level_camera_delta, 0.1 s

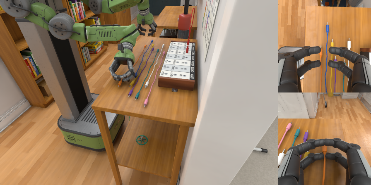R -103 394 598, -19 57 -80, -97 0 23, 0, tips 18 -5 131, 18 4 132, -18 9 130, -18 -9 131. L 37 332 1032, 12 91 40, 96 0 -27, 15, tips 18 16 131, 18 -16 131, -18 -16 130, -18 16 130. Base. Camera 1183, -3 61 79, 100 4 0

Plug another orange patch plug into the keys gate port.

R503492502511500498500t500520483i500470472m500473478r500528478 L500500500t500500500i500500500m500499500r500500500 B500500500
